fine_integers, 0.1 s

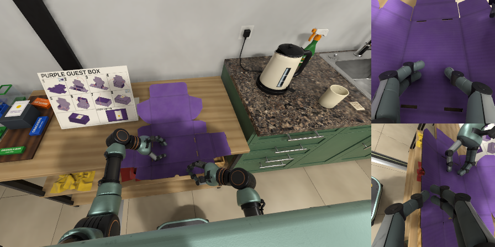R 357 -61 851, 44 67 -60, 81 0 59, 0, tips 0 -15 145, 12 2 146, -12 2 146. L 490 56 822, 10 -69 -72, -99 0 -13, 40, tips 0 30 144, 12 -24 146, -12 -31 146. Base. Head -7 54. Camera 117 -9 1533, 59 -7 -81, -12 -99 0
35709,-6103,85107,-16864,-21719,-13723,34,0,-1529,14464,1152,225,14585,-1151,206,14588,48962,5647,82164,17645,-18572,8483,4023,0,3025,14409,1151,-2363,14559,-1152,-3053,14613,0,0,0,-1213,9424

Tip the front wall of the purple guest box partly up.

35875,-6086,85036,-16883,-21692,-13665,0,0,-1216,14516,1151,459,14677,-1151,438,14679,48936,5778,80465,17771,-18747,8445,2623,0,2774,14509,1152,-2621,14609,-1151,-2704,14613,-6,-9,-1,-1216,9424
